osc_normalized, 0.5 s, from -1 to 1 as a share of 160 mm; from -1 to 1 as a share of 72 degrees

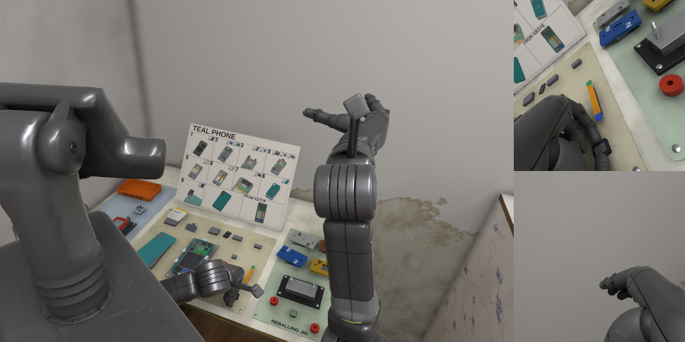R 458 30 591, 38 92 0, 92 -38 10, 96, tips 15 -12 123, 21 106 124, 4 106 125, -13 107 122, -28 104 102. L 357 190 -2, 2 1 -100, -85 -53 -2, 6, tips 18 -32 107, 18 -61 108, 6 -43 69, -10 -40 61, -21 -40 56. Base. Camera -33 -291 814, 57 62 -54, 75 -66 5

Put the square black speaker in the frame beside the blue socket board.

[0.000, 0.000, 0.000, 0.000, 0.000, 0.000, -1.00, 0.000, 0.000, 0.000, 0.000, 0.000, 0.000, 0.000, 0.000, 0.000, 0.000, 0.000, 0.000, 0.000, 0.000, 0.000, -0.013, 0.036, 0.112, 0.000, 0.000, 0.000, 0.99, 0.000, 0.000, 0.000, 0.000, 0.000, 0.000, 0.000, 0.000, -0.026, 0.001, -0.005, -0.015, -0.002, -0.008, -0.014, 0.000, 0.000, 0.000]
